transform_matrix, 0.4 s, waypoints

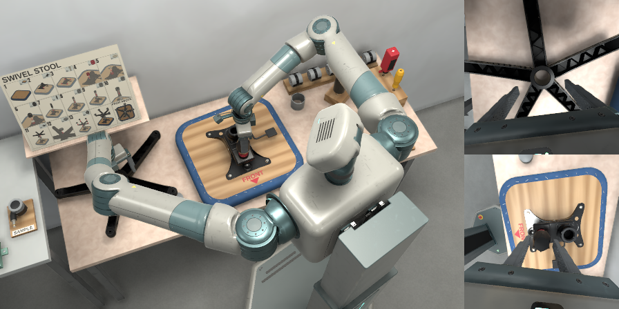R 506 -21 194, 0 0 -100, 89 -45 0, 60. L 713 419 90, 0 0 -100, 1 -100 0, 122. Base. Camera -286 512 1784, 42 -26 -87, -58 -82 -4
right matrix: 0.450 0.893 0.004 0.506 0.893 -0.450 0.002 -0.021 0.003 0.002 -1.000 0.194; gripper: 0.060
left matrix: 1.000 0.008 -0.002 0.713 0.008 -1.000 -0.001 0.419 -0.002 0.001 -1.000 0.090; gripper: 0.122
base: 0.000 0.000 0.000

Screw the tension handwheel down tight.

right matrix: 0.439 0.899 0.002 0.506 0.899 -0.439 0.000 -0.021 0.001 0.002 -1.000 0.194; gripper: 0.038
left matrix: 1.000 0.008 -0.002 0.712 0.008 -1.000 0.000 0.419 -0.002 0.000 -1.000 0.090
